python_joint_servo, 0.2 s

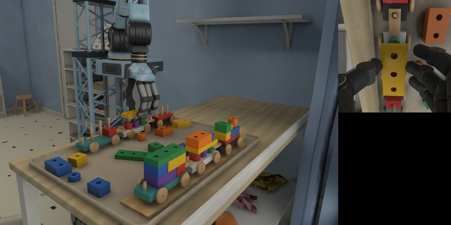R joints 33 28 -7 127 4 25 -37, 449 -323 109, -1 -2 -100, 100 -9 -1, 37, tips 0 -32 177, 30 38 178, 0 28 178, -30 38 178. Torso joints 485. Base. Camera 1096 -1063 357, -54 80 -26, 82 57 2
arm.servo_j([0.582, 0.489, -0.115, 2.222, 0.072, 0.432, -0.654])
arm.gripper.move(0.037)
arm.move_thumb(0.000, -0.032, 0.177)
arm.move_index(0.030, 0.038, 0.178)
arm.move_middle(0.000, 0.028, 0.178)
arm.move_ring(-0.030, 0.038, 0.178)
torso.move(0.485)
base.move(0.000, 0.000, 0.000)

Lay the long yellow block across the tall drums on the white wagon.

arm.servo_j([0.587, 0.517, -0.108, 2.225, 0.076, 0.400, -0.658])
arm.gripper.move(0.022)
arm.move_thumb(0.000, -0.025, 0.176)
arm.move_index(0.030, 0.037, 0.178)
arm.move_middle(0.000, 0.013, 0.174)
arm.move_ring(-0.030, 0.037, 0.178)
